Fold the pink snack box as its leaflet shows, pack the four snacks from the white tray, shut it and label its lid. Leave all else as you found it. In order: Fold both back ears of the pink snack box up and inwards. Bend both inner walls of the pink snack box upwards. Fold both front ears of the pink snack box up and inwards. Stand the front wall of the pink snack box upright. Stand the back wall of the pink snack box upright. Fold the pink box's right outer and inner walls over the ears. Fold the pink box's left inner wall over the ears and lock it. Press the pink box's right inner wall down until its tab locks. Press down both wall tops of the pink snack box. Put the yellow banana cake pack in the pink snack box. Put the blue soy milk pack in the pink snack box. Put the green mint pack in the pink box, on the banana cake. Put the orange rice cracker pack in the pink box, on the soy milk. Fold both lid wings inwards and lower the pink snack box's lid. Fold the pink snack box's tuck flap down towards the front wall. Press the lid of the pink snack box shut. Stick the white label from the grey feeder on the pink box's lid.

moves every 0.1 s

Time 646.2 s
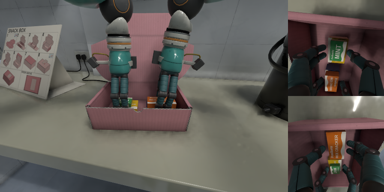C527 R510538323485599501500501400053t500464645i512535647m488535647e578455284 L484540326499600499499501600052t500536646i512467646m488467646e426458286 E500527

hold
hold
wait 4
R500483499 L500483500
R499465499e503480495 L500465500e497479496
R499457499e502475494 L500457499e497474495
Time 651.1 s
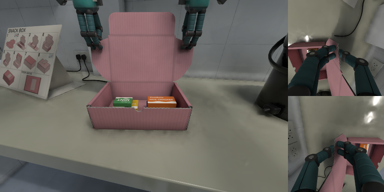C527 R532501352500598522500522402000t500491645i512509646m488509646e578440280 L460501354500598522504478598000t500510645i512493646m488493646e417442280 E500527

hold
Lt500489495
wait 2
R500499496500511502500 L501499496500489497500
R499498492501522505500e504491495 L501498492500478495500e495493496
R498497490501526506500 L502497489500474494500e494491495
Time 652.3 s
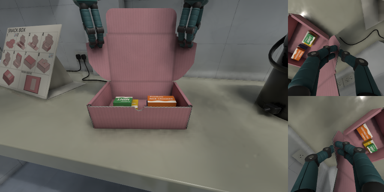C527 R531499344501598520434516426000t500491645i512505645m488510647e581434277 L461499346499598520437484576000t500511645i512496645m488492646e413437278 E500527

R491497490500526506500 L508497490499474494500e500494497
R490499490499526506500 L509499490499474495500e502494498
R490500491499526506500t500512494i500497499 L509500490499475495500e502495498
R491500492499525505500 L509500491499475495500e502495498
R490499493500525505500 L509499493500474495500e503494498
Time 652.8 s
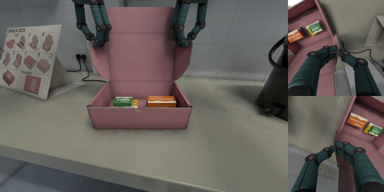C527 R527499339501598519406507466000t500491645i512506645m488509646e579431276 L465499341500598518407493537000t500510645i512496645m488493646e414434276 E500527

R490501494500525505500 L509501494500475495500e504496500
R490500496500525505500 L509500495500476495500e504496499
R490500495501524506500 L509501495501476495500e504495499
R488502489503521505500 L511503489503478495500
R486505484506518504500 L513506483506482496500
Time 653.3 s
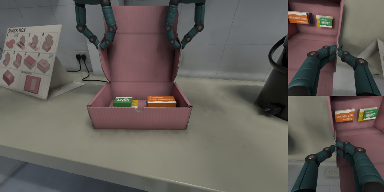C527 R521500335501598521400499509000t500492645i512507646m488507646e577428275 L470500337500598521400502494000t500510645i512495646m488495645e415431275 E500527

R486506483509513503500 L512506482509487497500t500489495m500507497
R488507484511508502500i500493497m500493496 L510507483510492498500
R495509482511501501500 L504509482511499499500
R501512478511495499500t500511495m500496498e506486489 L498512479512504501500i500509496m500503499
R505517475512495498500 L493517476513504501500
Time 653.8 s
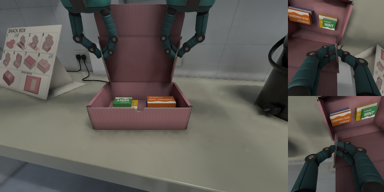C527 R519505327501592539402494516000t500491645i512509647m488505645e578421270 L472505328500592539401505487000t500510645i512493647m488496645e411426271 E500527

R507521473513498499500 L490522475513502500500e487496492
R506525475514498498500 L492525477514503501500e493502498
R503527479515497497500 L496526481515504502500i500507497m500506497
R502527484514496497500t500511495m500492497 L498526485515503502500
R501526487512496497500 L498525488513503502500
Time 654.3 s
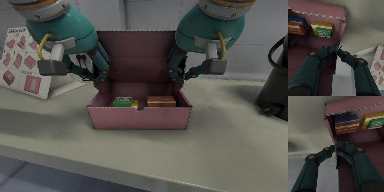C527 R522518315501576565400495508000t500492645i512508646m488507645e577422272 L469519317501576565400505495000t500509644i512494646m488493645e408430272 E500527

R500516493507498498500 L499515494508502501500
R500506498502500500500
R500501500
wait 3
Rt500506498i500497499m500496499
Rt500501500i500499500m500499500
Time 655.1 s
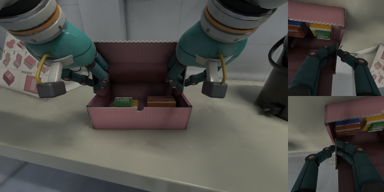C527 R522521314501573568400495507000t500492645i512508646m488507645e575425274 L469521316501573568400505497000t500509644i512494646m488493645e408434274 E500527

Rt500499500i500502500m500502500
Rt500497500i500503500m500503500
Rt500497500i500504500m500504500
Rt500492499i500509500m500508500 L500501500
Rt500488499i500511500m500510501
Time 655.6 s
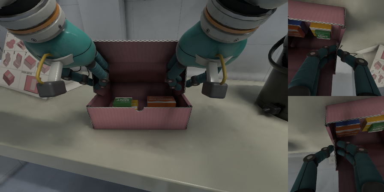C527 R522521314501574568400495507008t500486646i512512646m488511645e575425274 L469521316501573568400505497000t500509644i512494646m488493645e408433274 E500527

Rt500488499m500509501
Rt500493500m500506501
Rt500499501
R500499498498498498500t500502501m500502500 L500498502497501501500
R500497494494495496500 L499491505493502502500
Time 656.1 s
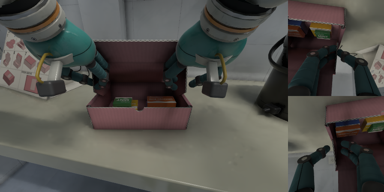C527 R522521314501574567400495506027t500476645i512521647m488520646e575425274 L469521316501573568400505497000t500509644i512494646m488493645e408433273 E500527

R501497489490495497500m500501500 L499489505493502502500
R502500484486498499500
R503503481483500500500 L500500501
R503502480483500500500e504489491
R513498483485500500500t500503499i500498500m500499500 L500500500
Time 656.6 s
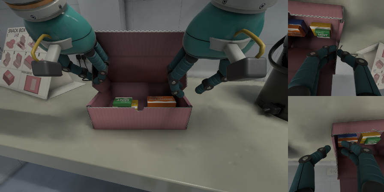C527 R523521304501589546400500502026t500478646i512521647m488521646e577419269 L469518317501578563400502499000t500509644i512494646m488493645e407429271 E500527

R533491490489500501500t500506498i500496499m500496499
R544481495492500501500t500502500i500499500m500499500
R542470497493500500500t500505499i500496499m500496499e551499467
R530459500493500499500t500498501i500500501m500501501e541500469
R517452504492500499500t500503499i500497499m500497499e523494474
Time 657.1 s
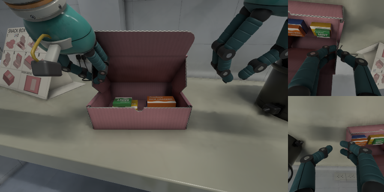C527 R542509300500595530400500502018t500483645i512518646m488518646e600416254 L468518317501578563400502499000t500509644i512494646m488493645e407429271 E500527

R501449507492500500500t500501501i500498501m500499501e504489484
R486451509493500500500t500502500i500499500m500499500e488487497
R473459511493500499500t500505499i500496499m500497499e474487509
R461468512493500500500t500499500i500499500m500500501e463489518
R453479513493500500500t500503499i500497499m500498499e457493523
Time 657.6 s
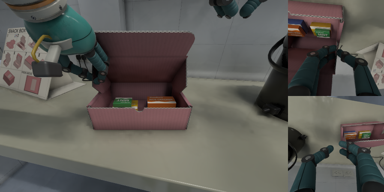C527 R532485305500599517400500502013t500486644i512515646m488516646e593410254 L469518317501578563400502499000t500509644i512494646m488493645e408429271 E500527

R449489512493500500500t500501501i500499501m500499501e454499526
R448499510493500500500t500503501i500496501m500496500e451504526
R448506509493500500500e451508524
R448510508493500501500t500503500i500496500m500496500e451513522
R449515507493500501500t500501500i500499499m500499500e452518521 Li500508496m500507498
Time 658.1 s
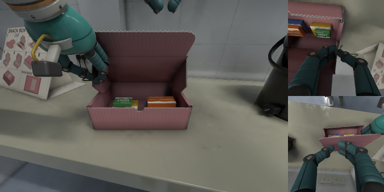C527 R504484309500600502400500502007t500488645i512511647m488513646e566413268 L469518317501578563400502499000t500509644i512494646m488493645e408429271 E500527

R450518505494500500500t500504498i500496498m500497499e452521518
R450521503494500500500t500503500i500496500m500497500e452525516
R462516502495500501500t500504500m500496500e463521510 Lt500495498i500504499m500503499
R482508501i500497501m500496501e484510504 Lt500499500i500500501m500500499
Rt500503500i500496500m500496500 Lt500502500i500498500m500498500
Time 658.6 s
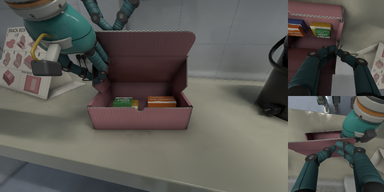C527 R483492310500600492400500502000t500492645i512506646m488509646e545423274 L469517317501578563400502499000t500510645i512494647m488492646e408429271 E500527

Rm500495500 Lt500503500i500497500m500497500
Rt500503499i500497499m500497499 Lt500504500i500496499m500496500
Rt500508496i500493497m500494497 Lt500508500i500490500m500492500
Rt500512494i500490495m500491495 Lt500509500i500488500m500490500
Rm500492496 Lt500508501m500491501
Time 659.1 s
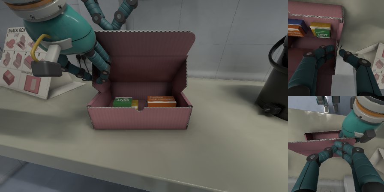C527 R483492310500600492400500502000t500496644i512503646m488504645e545423274 L468518317501578563400502499015t500517645i512485646m488485646e407429271 E500527

hold
hold
L500503496499501501500
L501508490499502502500i500499500m500499500e504500502
L500510485495502502500t500504500i500496500m500496500e503498500
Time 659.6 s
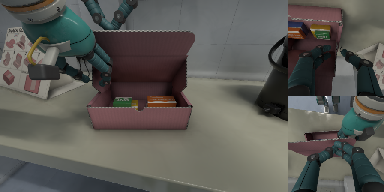C527 R483492310500600493400500502000t500497643i512503645m488503645e545423274 L469519315501578562400501500025t500522646i512479646m488480647e408429271 E500527

L498505485488502501500e499492495
L496502486483501501500t500506500i500494500m500493500
L496501486480500500500i500495500m500495500
L496500488488506497500t500505500i500494500m500494500
L496502492503517492500
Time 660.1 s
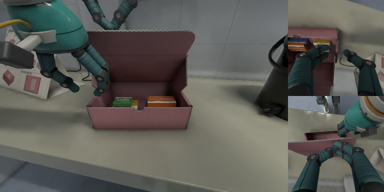C527 R483492310500600493400500502000t500497643i512503645m488503645e545423274 L467521307504591540400502506039t500528646i512472646m488472647e405426268 E500527

L495505494513524488500t500505500i500495500m500495500
L495505495516526487500i500497500m500497500
Ri500492497 L496504495517526487500t500505500i500496500m500496500
L496504496517527486500m500497500
L495504497517526486500t500504500i500495500m500495500
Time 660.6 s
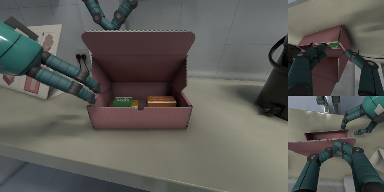C527 R483492310499600493400500502000t500497644i512503646m488503645e546423274 L466523304546572552417515554051t500535646i512467646m488467647e379441254 E500527

L495504499517525487500t500503500
L495505499515524489500t500505500i500495500m500495500
L495505499512520491500
L496505499510516492500
L497504500509515493500t500502500i500498500m500498500
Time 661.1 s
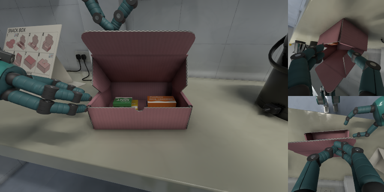C527 R483492310499600493400500502000t500497644i512502646m488503645e546423274 L464525303578548541449510585061t500540646i512462646m488462647e366460241 E500527

L497505501511518491500t500502500i500497500m500497500
L497506501514522488500
L496504501511517491500e501529500
Le502509502
L501499500501501499500
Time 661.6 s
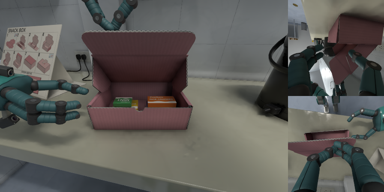C527 R483492310500600493400500502000t500497644i512502646m488503645e546423274 L463526303592530524476499597065t500542646i512459646m488459647e365475238 E500527

hold
hold
hold
R500500501
R500499502 L501499500
R500499502
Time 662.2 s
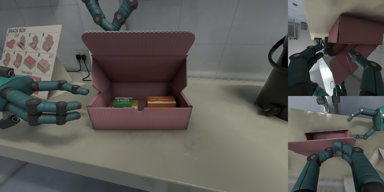C527 R483492311500600492400500502000t500497644i512502646m488503645e545424274 L463526303592530524475499597065t500542646i512459646m488459647e365476238 E500527

hold
hold
hold
R500502496 L510504500
R500503491 L520507500
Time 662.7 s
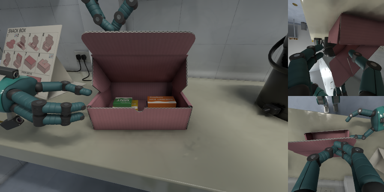C527 R483493310500600493400500502000t500497644i512502646m488503645e545423274 L466528303592530524476499597065t500542646i512459646m488459647e365476239 E500527

R500504489500499500500 L525508500
R500504490 L523509500500499500500
R500503494 L514510500
L504511500
L500507500
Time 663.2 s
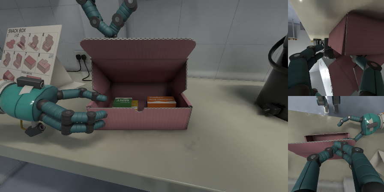C527 R483494307500600493400500501000t500497644i512502646m488503645e547422274 L474532304592530524475498597066t500542646i512459646m488459647e369483244 E500527

R500500500
L499504499
hold
R500500499
R499502497 L499504499
R499503495 L499505500
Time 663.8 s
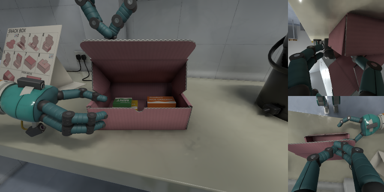C527 R483495306500600492400500501000t500497644i512502646m488503645e547422274 L474532304592530525475497597067t500543646i512459646m488459647e369483244 E500527

R499506493
R500509491 L499505499
R500509493501500500500 Lt500499500
R500509495502500500500
R500513493507500499500e499490494 Lt500498500
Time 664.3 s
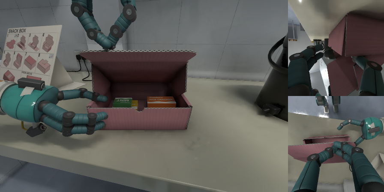C527 R483499302500600495400500501000t500497644i512502645m488503645e548422274 L474532304592530525475496597066t500543645i512459646m488459647e369483244 E500527

R499519492512500499500e496485490
R499523494515500500500e494486489
R499523498515500500500e490487489
R500521503514500500500e487490490
R500521507512500500500e485495493
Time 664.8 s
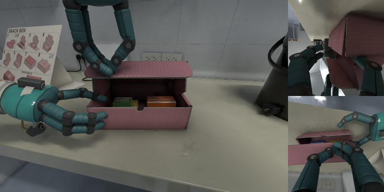C527 R483509301500598519400500501000t500497643i512502646m488503644e544415269 L474532304592530525475496597066t500543645i512459646m488459647e369483245 E500527

R500519512510500500500e485499496
R501517515507500500500e488504500
R501502507501500500500e499501500
R500487496497500500500 L498504500
R500488494497500500500 L499499498t500498500
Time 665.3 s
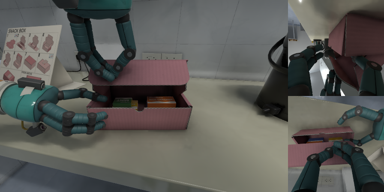C527 R483511302500596526400500501000t500497643i512502646m488503644e541414267 L474532304592530525475497597066t500542645i512459646m488459647e369483244 E500527

L497494494
L491491488
L484491484
L483496486t500501500
L485501490
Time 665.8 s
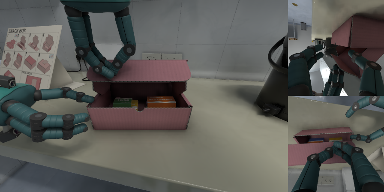C527 R483511302500597526400500501000t500497643i512502646m488503644e542413267 L467529297592530525475498597065t500541645i512459646m488459647e365478238 E500527

R500502501499500500500 L492506495
L498510499
L500508501
R500501501 Lt500501500
hold
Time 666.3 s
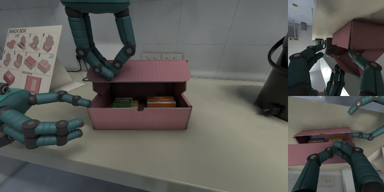C527 R483511302500597525400500501000t500497643i512502646m488503644e542414267 L466531296592529525475497597065t500541645i512459646m488459647e364480235 E500527

Lt500502500
R500502501
R501506503500499500500
R502512505500498500500 Lt500502501
R502516506
R501519505
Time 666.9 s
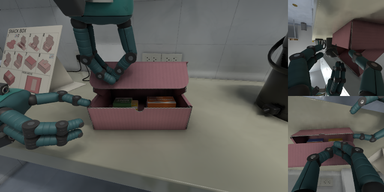C527 R483515303499597525400500499000t500497643i512502646m488503644e542416269 L466531296592529525475497597066t500542645i512459646m488459647e364480235 E500527

R501520504
R501520503e491507503
R501519503499500500500
R501517503498500500500
R501516504498500500500 Lt500502500
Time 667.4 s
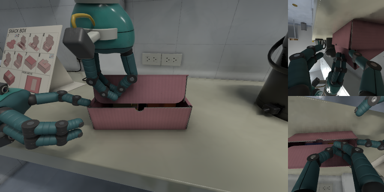C527 R483524303499597524400500499000t500497643i512502646m488503644e539420271 L466531296592529525475496597066t500542646i512459646m488459647e364480236 E500527

R501514505498500499500
R501510504
hold
R501500499
R501497495
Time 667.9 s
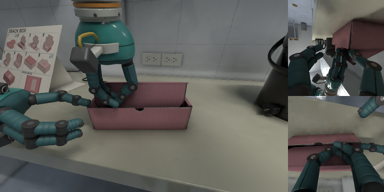C527 R483528303500598522400500498000t500497643i512502646m488503645e538423273 L466531296592529525475497597066t500542645i512459646m488459647e364480235 E500527

R500497496
R500498500 Lt500503500
hold
hold
R500499496
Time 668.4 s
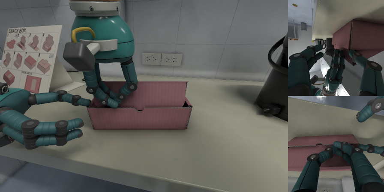C527 R483527301500598522400500499000t500497643i512502646m488503645e538422272 L466531296592529525475497597066t500542645i512459646m488459647e364480235 E500527

R500494489 L499504501t500503501
R500477489e506482489 L498495501497498500500
R500460494e514477487 L495484500
R504459508e519484492 L489479497499499500500t500501500
R508472521e519496501 L483483495t500498499
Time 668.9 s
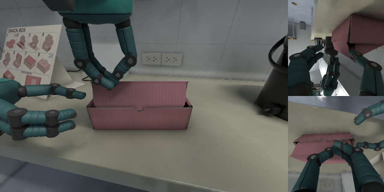C527 R484513299500597522400500499000t500497643i512502646m488503645e543414267 L463525295592530526473499596068t500544646i512459646m488459647e362474233 E500527

R512488532e516507508 L479484495
R515502538e513514513 L479486495
R516509539e510518514 L479485495
R515513534e508519514 L481487495
R509507521 L488491497
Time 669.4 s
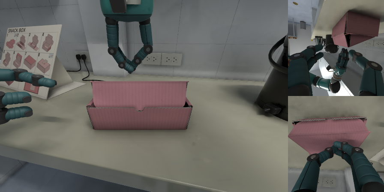C527 R491512318500598522400500499000t500497643i512502646m488503645e550421273 L452516293592530527473499596066t500542645i512459646m488459647e360463223 E500527

L496498499
R500501501
hold
R500501500
hold
R499500499
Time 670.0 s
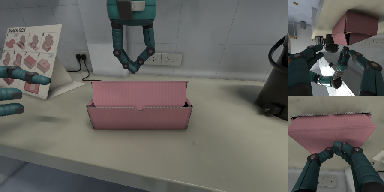C527 R492513319500598522400500499000t500497643i512502646m488503645e550422274 L451516292592530526473499596066t500542645i512459646m488459647e360462223 E500527

R499501499
hold
hold
hold
R500511495
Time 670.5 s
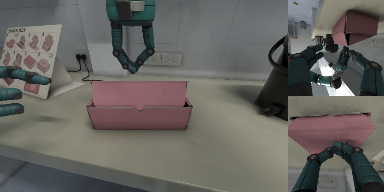C527 R492513319500598522400500499000t500497643i512502646m488503645e550422274 L451516292592530526473499596066t500542645i512459646m488459647e360462223 E500527

R500523491
R500528491
R500527493e492508503
R500523495e492507502
R500515497
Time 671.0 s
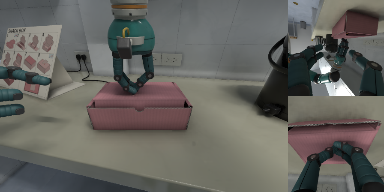C527 R492525316500598522400500499000t500497643i512502645m488503645e547426276 L451516292592530526473499596066t500542645i512459646m488459647e360463223 E500527

R500509498
hold
hold
hold
R500482504
R500463506
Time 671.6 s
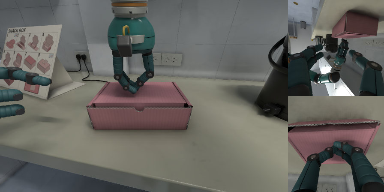C527 R492522316500598522400500499000t500497643i512502646m488503645e548426276 L451516292592530526473499596066t500542645i512459646m488459647e360463223 E500527

R500454507e511481490
R500460506e508484491
R500476504e504491495
R500492502
hold
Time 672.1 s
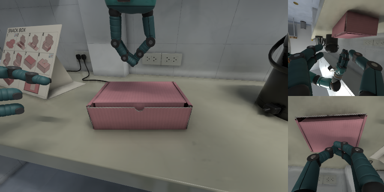C527 R492508318500598522400500499000t500497643i512502646m488503645e551419273 L451516292592530526473499596066t500542645i512459646m488459647e360462223 E500527

hold
hold
B499502500
B498505500
B498510500
B497514500
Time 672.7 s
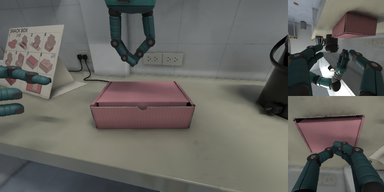C527 R492508318500598522400500499000t500497643i512502646m488503645e551419273 L451515292592530526473499596066t500542645i512459646m488459647e360462223 E500527

B495518500
B494521500
B494525500
B493528500
B492530500
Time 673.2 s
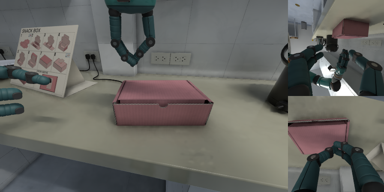C527 R492508318500598522400500499000t500497643i512502646m488503645e553419273 L451516292592530526473499596066t500542645i512459646m488459647e361462223 E500527

B491532500
B491534500
B491536500
B491537500
B490538500
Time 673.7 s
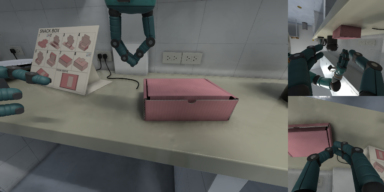C527 R492508318500598522400500499000t500497643i512502646m488503645e553419273 L451516292592530526473499596066t500542645i512459646m488459647e362462223 E500527

B490538500
L500500499 B490537500
B490536500
B491536500
B491534500
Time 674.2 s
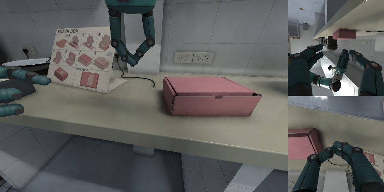C527 R492508318500598522400500499000t500497643i512502646m488503645e553419273 L451516292592530526473499596066t500542645i512459646m488459647e362462223 E500527

B491532500
B492530500
B493527500
B494524500
B495521500
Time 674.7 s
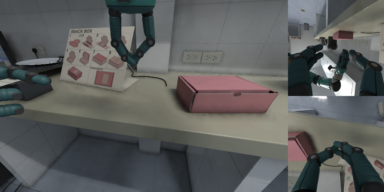C527 R492508318500598522400500499000t500497643i512502646m488503645e552419273 L451516292592530526473499596066t500542645i512459646m488459647e361462223 E500527

B496518500
B496514500
B497510500
B498505500
hold
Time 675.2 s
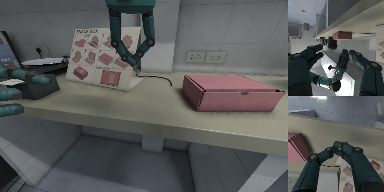C527 R492508318500598522400500499000t500497643i512502646m488503645e551419273 L451516292592530526473499596066t500542645i512459646m488459647e360462223 E500527

hold
hold
hold
hold
E498500
